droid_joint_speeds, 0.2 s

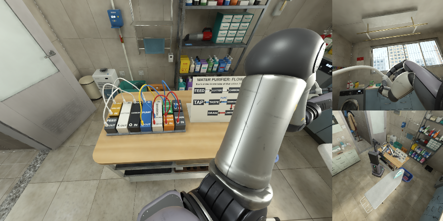R joints 151 21 -82 121 16 65 67, 146 -682 1132, 43 -88 -19, -64 -45 63, 3, tips 16 28 91, 16 48 92, 6 38 53, -8 36 47. Torso joints 713. Base. Head -28 48. Camera 120 -39 1384, 59 -31 -74, -47 -88 0

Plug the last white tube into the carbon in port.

[0.00, 0.00, 0.00, 0.00, 0.00, 0.00, 0.00, 1.00, 0.000, 0.000, 0.000, 0.000, 0.000, 0.000, 0.000, 0.000, 0.000, 0.000, 0.000, 0.000, 0.000, 0.000, 0.000, 0.00, 0.00, 0.00]
